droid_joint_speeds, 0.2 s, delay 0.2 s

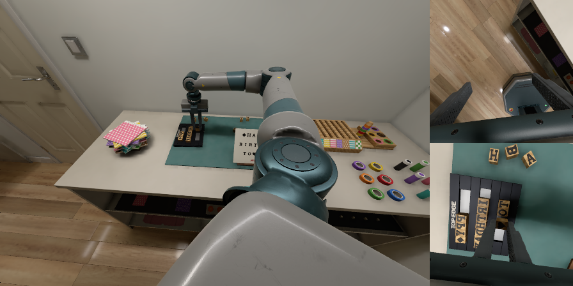R joints 82 73 -88 99 -93 85 -99, 543 -528 64, 0 0 -100, -83 -56 0, 23. L joints 107 42 -91 104 -75 97 -117, 579 218 263, 0 0 -100, 0 -100 0, 128. Torso joints 663. Base. Head -55 46. Camera 101 -68 589, 40 -57 -72, -82 -57 0

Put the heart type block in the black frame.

[-0.08, -0.01, -0.02, -0.01, -0.04, -0.09, 0.00, 0.87, 0.00, 0.00, 0.00, 0.00, 0.00, 0.00, 0.00, 0.00, 0.000, 0.000, 0.000, 0.00, 0.00, 0.00]
